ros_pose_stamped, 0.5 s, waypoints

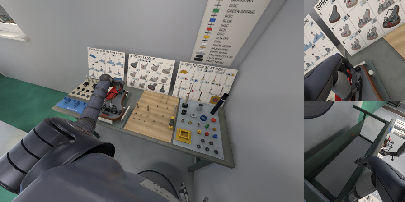R 229 -164 702, 95 -2 -30, -5 98 -22, 96, tips 15 -12 123, 21 106 124, 4 106 125, -13 107 122, -28 104 102. L 518 593 860, 0 0 -100, -93 -36 0, 0, tips 17 -35 106, 18 -57 108, 7 -44 70, -9 -40 62, -21 -39 56. Head 32 49. Camera 116 41 1450, 56 35 -75, 52 -85 0
right_pose: {position: {x: 0.2290, y: -0.1635, z: 0.7025}, orientation: {x: -0.084, y: 0.801, z: -0.074, w: 0.588}}
right_gripper: {position: 0.0960}
right_thumb: {thumb_x: 0.0150, thumb_y: -0.0121, thumb_z: 0.1231}
right_index: {index_x: 0.0211, index_y: 0.1057, index_z: 0.1242}
right_middle: {middle_x: 0.0040, middle_y: 0.1063, middle_z: 0.1253}
right_ring: {ring_x: -0.0125, ring_y: 0.1067, ring_z: 0.1216}
right_little: {little_x: -0.0281, little_y: 0.1044, little_z: 0.1022}
left_pose: {position: {x: 0.5179, y: 0.5931, z: 0.8600}, orientation: {x: -0.824, y: 0.567, z: 0.001, w: 0.001}}
left_gripper: {position: 0.0000}
left_thumb: {thumb_x: 0.0172, thumb_y: -0.0355, thumb_z: 0.1060}
left_index: {index_x: 0.0185, index_y: -0.0567, index_z: 0.1077}
left_middle: {middle_x: 0.0066, middle_y: -0.0437, middle_z: 0.0696}
left_ring: {ring_x: -0.0094, ring_y: -0.0398, ring_z: 0.0619}
left_little: {little_x: -0.0213, little_y: -0.0391, little_z: 0.0560}
head: {pan: 0.551, tilt: 0.849}

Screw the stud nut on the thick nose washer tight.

right_pose: {position: {x: 0.2290, y: -0.1636, z: 0.7024}, orientation: {x: -0.083, y: 0.801, z: -0.074, w: 0.588}}
right_thumb: {thumb_x: 0.0149, thumb_y: -0.0120, thumb_z: 0.1231}
right_ring: {ring_x: -0.0126, ring_y: 0.1067, ring_z: 0.1216}
left_pose: {position: {x: 0.5206, y: 0.5903, z: 0.8592}, orientation: {x: -0.451, y: 0.893, z: 0.002, w: 0.002}}
left_thumb: {thumb_x: 0.0185, thumb_y: -0.0429, thumb_z: 0.1024}
left_index: {index_x: 0.0196, index_y: -0.0503, index_z: 0.1048}
left_middle: {middle_x: 0.0066, middle_y: -0.0438, middle_z: 0.0639}
left_ring: {ring_x: -0.0104, ring_y: -0.0411, ring_z: 0.0579}
left_little: {little_x: -0.0206, little_y: -0.0406, little_z: 0.0522}
